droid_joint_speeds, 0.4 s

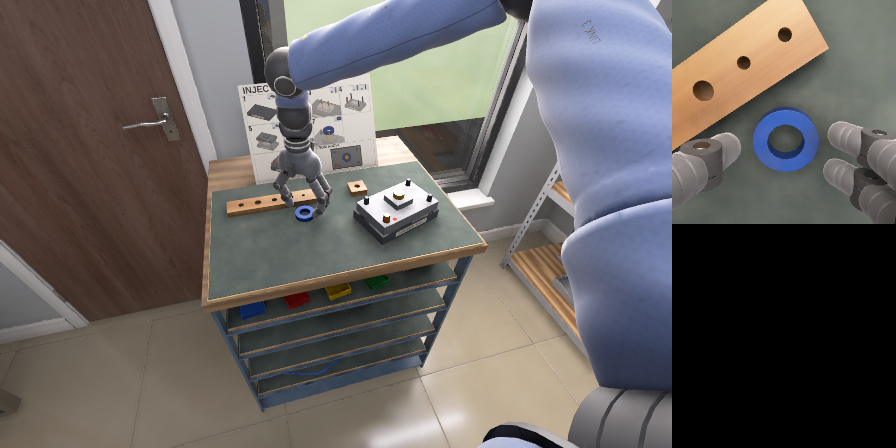R joints 112 27 -124 98 -65 17 -72, 804 -154 53, -1 0 -100, -64 -77 1, 64, tips 0 -44 177, 15 42 178, -15 42 178. Torso joints 658. Camera 136 -31 618, 69 -22 -69, -31 -95 0

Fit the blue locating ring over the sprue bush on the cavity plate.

[-0.05, 0.00, -0.01, 0.00, 0.02, -0.04, 0.00, 0.68, 0.000, 0.013, 0.000, 0.000, -0.012, 0.000, 0.000, -0.013, 0.000, 0.000]
